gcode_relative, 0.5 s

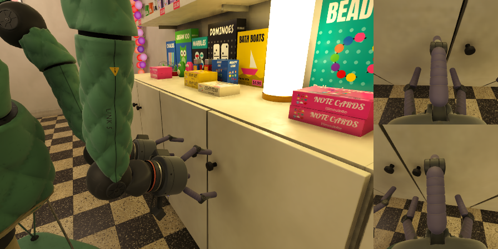R 238 -551 192, 76 -53 -37, -34 -82 46, 102. L 366 -435 170, 68 -68 -28, -51 -71 48, 81. Camera -205 -653 490, 89 29 -34, 30 -95 -4

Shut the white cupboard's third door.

T1 G91 G1 X0.1 Y-0.1 Z0.0
T2 G91 G1 X-18.0 Y18.6 Z7.5 A0.0 B0.0 C0.0 S101.5
